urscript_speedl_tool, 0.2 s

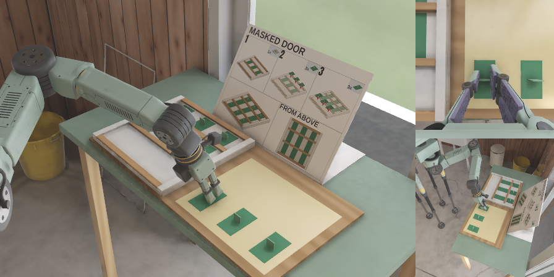R -4 819 943, 29 93 24, 65 0 -76, 21. Camera 854, 0 58 82, 100 1 0

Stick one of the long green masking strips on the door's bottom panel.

speedl(in_tool([0.002, 0.070, 0.001, 0.06, -0.01, 0.02]), a=5)
rq_move(254)
